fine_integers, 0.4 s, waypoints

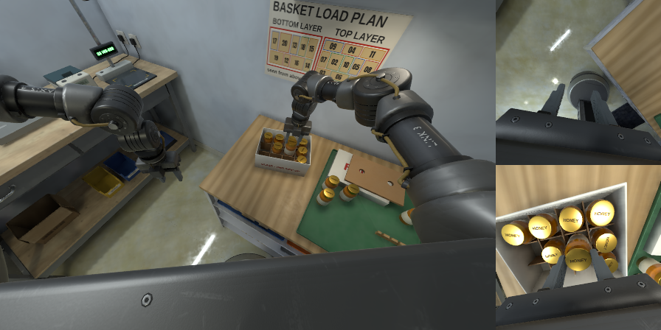R 656 -266 136, 0 0 -100, -32 -95 0, 45. L 442 240 220, 0 0 -100, 0 -100 0, 50. Base. Head -5 55. Camera 123 -6 727, 57 -5 -82, -8 -100 0
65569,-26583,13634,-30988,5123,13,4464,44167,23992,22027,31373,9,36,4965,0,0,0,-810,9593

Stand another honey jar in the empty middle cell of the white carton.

65550,-26592,9735,-30961,5316,-101,3385,44154,23968,22048,31415,189,-25,4965,-5,0,9,-813,9592
